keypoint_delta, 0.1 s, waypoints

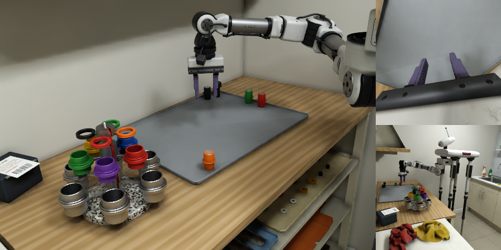R 40 389 1105, -1 100 0, -100 -1 -4, 48. Base. Camera 541, -2 41 91, 100 5 0

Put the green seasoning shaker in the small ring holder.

R530513545496499501505500499 B500501500
